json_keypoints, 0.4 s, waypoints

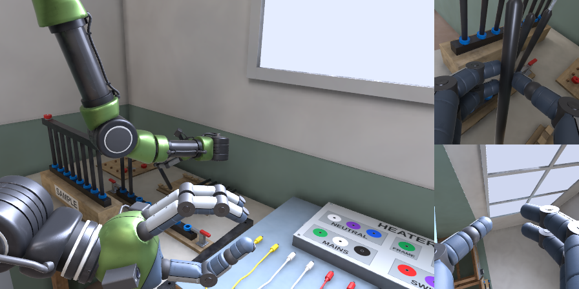R 405 -221 423, 97 0 25, -25 0 97, 30, tips 0 -24 146, 12 23 147, -12 23 147. L 239 524 194, -92 8 -39, 2 99 16, 8, tips 0 12 144, 12 -12 146, -12 -12 146. Base. Camera 357 -504 619, 8 94 -34, 100 -8 3
{"right": {"points": [288.6, -220.5, 392.1, 411.0, -220.8, 398.3, 398.3, -220.8, 446.7], "thumb": [0.0, -24.2, 145.7], "index": [11.5, 22.9, 146.7], "middle": [-11.5, 22.9, 146.7]}, "left": {"points": [349.3, 514.5, 239.8, 239.3, 537.9, 195.8, 238.7, 510.8, 191.4], "thumb": [0.0, 12.3, 143.7], "index": [11.5, -12.2, 146.1], "middle": [-11.5, -12.4, 146.2]}, "base": [0.0, 0.0, 0.000]}

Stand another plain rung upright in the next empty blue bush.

{"right": {"points": [288.5, -220.5, 392.1, 410.9, -220.8, 398.3, 398.2, -220.8, 446.7], "thumb": [0.0, -24.5, 145.8], "index": [11.5, 23.2, 146.8], "middle": [-11.5, 23.2, 146.8]}, "left": {"points": [317.1, 483.3, 210.3, 203.1, 521.5, 202.6, 198.4, 502.1, 201.8], "thumb": [0.0, -7.9, 133.2], "index": [11.5, 6.7, 137.1], "middle": [-11.5, 6.5, 137.3]}}
